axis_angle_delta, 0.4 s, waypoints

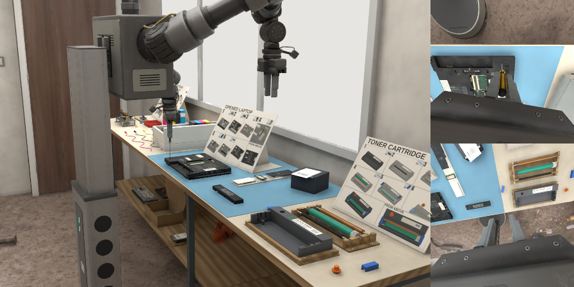R 449 -290 1242, 0 0 -100, -1 -100 0, 30. L 368 424 958, 0 0 -100, 27 96 0, 14. Base. Camera -498 -1609 1457, 47 85 -24, 88 -48 0

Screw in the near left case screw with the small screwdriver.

right position: 0.0 0.0 0.0
left position: -0.2 0.0 -0.4; rotation: -0.04 -0.06 -1.00 5.2; gripper: 0.0
base: 0.0 0.0 0.0
